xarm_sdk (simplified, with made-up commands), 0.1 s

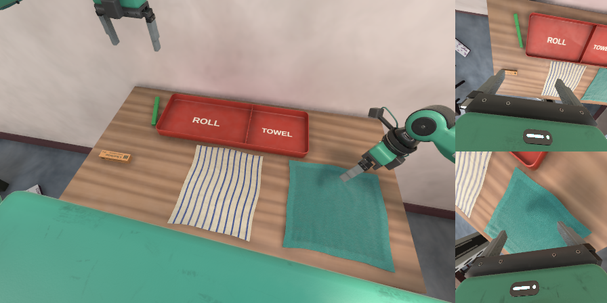R 519 -265 122, -9 32 -94, 75 -61 -27, 110. L 611 388 363, 0 0 -100, 0 -100 0, 110. Base. Head 14 55. Camera 125 17 672, 55 14 -82, 24 -97 0
right.set_servo_cartesian([519.2, -264.9, 122.2, -163.9, -10.6, 47.8])
right.set_gripper_position(850)
left.set_servo_cartesian([611.0, 388.0, 363.2, -179.9, 0.1, 0.0])
left.set_gripper_position(850)
base.move(0.0, 0.0, 0.0)
head.move(13.9, 55.4)

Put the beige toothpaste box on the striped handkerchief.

right.set_servo_cartesian([537.4, -215.2, 110.0, -167.4, -10.2, 59.3])
left.set_servo_cartesian([611.2, 388.4, 363.0, -180.0, 0.1, 0.0])
base.move(-0.1, 0.2, 0.0)
